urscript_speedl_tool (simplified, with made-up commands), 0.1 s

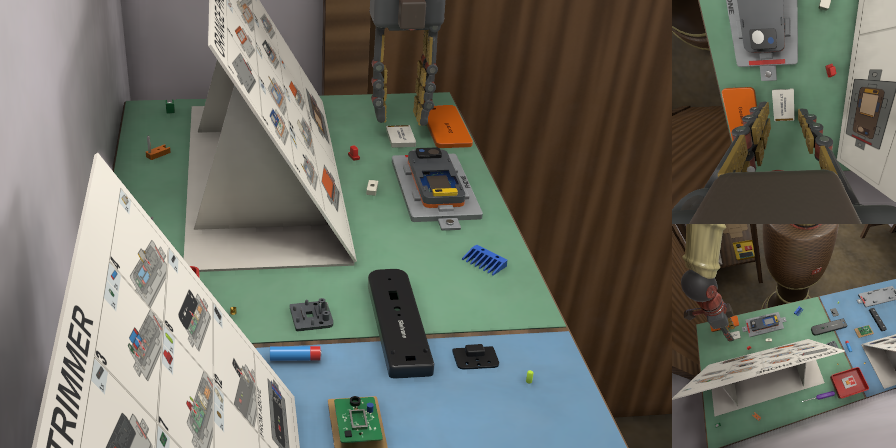R 103 568 1213, 0 100 0, -99 0 -11, 42. Base. Camera 1418, 1 53 85, 100 -2 0

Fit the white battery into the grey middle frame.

speedl(in_tool([-0.007, -0.005, 0.065, 0.00, 0.00, 0.00]), a=5)
rq_move(173)
set_base([0.000, 0.000, 0.00])
